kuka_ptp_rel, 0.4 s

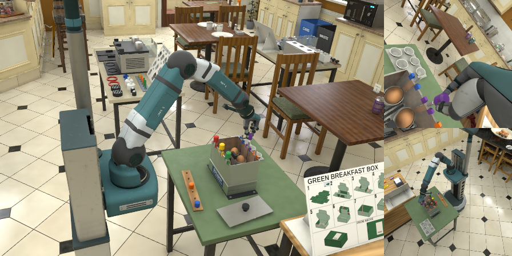R joints -16 31 99 13 -5, 648 179 244, 1 -5 -100, 94 34 -1, 8, tips 15 30 124, 15 61 125, 7 45 63. Torso joints 677. Base. Camera -90 -942 1033, 32 80 -51, 94 -34 5

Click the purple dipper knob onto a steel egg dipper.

PTP_REL {A1 -0.03, A2 0.19, A3 0.03, A4 -0.21, A5 0.03}
GRIP(0.0)
